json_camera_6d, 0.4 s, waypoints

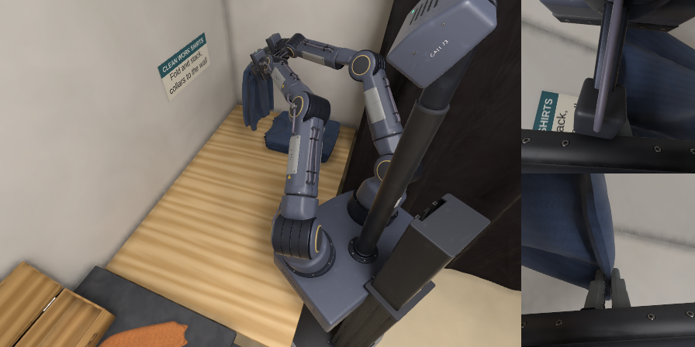R 25 -554 1254, -49 -28 82, -46 -72 -52, 7. L -26 -465 1177, -36 -38 85, 46 72 52, 7. Base. Camera 980, -5 -67 -74
{"right": {"position": [0.025, -0.554, 1.254], "rotation": [-0.736, 0.638, -0.227, -0.464, -0.719, -0.518], "gripper": 0.007}, "left": {"position": [-0.026, -0.465, 1.177], "rotation": [0.812, -0.577, 0.085, 0.459, 0.721, 0.519], "gripper": 0.007}, "base": [0.000, 0.000, 0.000]}

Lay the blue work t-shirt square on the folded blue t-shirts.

{"right": {"position": [0.010, -0.549, 1.309], "rotation": [-0.731, 0.634, -0.252, -0.427, -0.713, -0.556], "gripper": 0.007}, "left": {"position": [-0.039, -0.459, 1.229], "rotation": [0.813, -0.572, 0.107, 0.429, 0.714, 0.554], "gripper": 0.004}, "base": [0.000, 0.000, -0.001]}
